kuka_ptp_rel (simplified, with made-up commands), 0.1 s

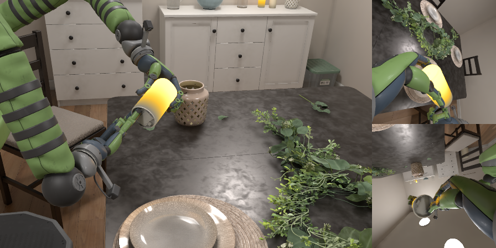R joints 22 33 -25 110 75 99 68, 578 -369 1063, 69 53 49, -23 80 -55, 2, tips 18 37 147, 14 74 144, 6 35 81. L joints -8 58 39 85 -53 12 106, 637 -308 1073, -21 -93 -28, -86 4 50, 70, tips 14 4 146, 23 -81 145, 5 -81 144. Torso joints 453. Camera 549 -1157 1450, 17 87 -47, 98 -18 3

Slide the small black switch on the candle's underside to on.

R: PTP_REL {A1 0.72, A2 0.10, A3 -0.27, A4 -0.42, A5 -0.59, A6 0.73, A7 -0.03}
R: GRIP(1.6)
R: SET_thumb({thumb_x 0.0, thumb_y -5.0, thumb_z 0.5})
R: SET_index({index_x -0.1, index_y 2.6, index_z 0.5})
L: GRIP(54.8)
